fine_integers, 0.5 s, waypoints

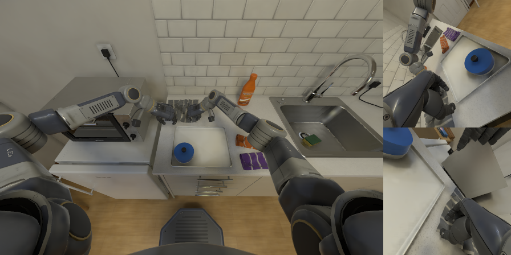R 661 -14 925, 24 0 -97, 1 100 0, 11, tips 14 28 125, 15 65 125, 7 43 74, -10 40 66, -22 39 60. L 535 118 1038, 24 0 -97, 1 100 1, 19, tips 15 -23 124, 15 -71 125, 7 -43 75, -10 -40 66, -21 -39 60. Base. Head 0 52. Camera 110 1 1540, 62 0 -78, 0 -100 0
66121,-1419,92519,123,28944,-55,1109,1391,2808,12477,1501,6500,12532,659,4333,7442,-1005,4028,6626,-2162,3913,5994,53541,11754,103818,181,28989,86,1938,1469,-2277,12414,1490,-7102,12527,659,-4328,7456,-993,-4027,6596,-2137,-3890,5970,0,0,0,-12,8996

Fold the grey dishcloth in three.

66102,-1065,92243,125,28965,-56,0,1482,3703,12490,1625,5588,12572,653,4339,7458,-948,4035,6580,-2138,3914,6001,53579,11758,103811,181,28992,80,1948,1482,-2258,12416,1522,-7134,12481,655,-4332,7470,-998,-4027,6598,-2144,-3895,5951,-1,-14,1,-12,8996
